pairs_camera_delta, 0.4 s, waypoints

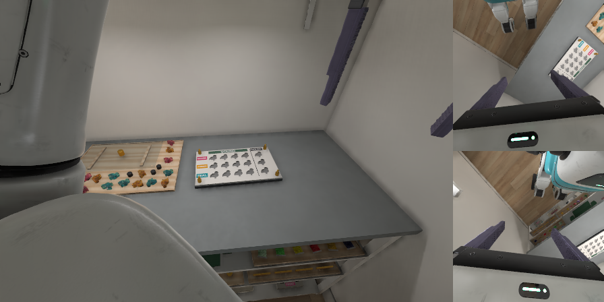R 321 130 2, 0 78 63, -73 -43 53, 128. L 210 -60 237, 0 77 63, -74 -43 52, 120. Base. Head 43 39. Camera 486, 0 -78 -63

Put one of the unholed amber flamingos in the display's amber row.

R: position x=+0 y=+0 z=+0 | L: position x=-58 y=-9 z=+59 rotation rx=+2.5 ry=-3.9 rz=-5.6 grip=-80 | base forward=+0 left=+0 turn_left=+0.0
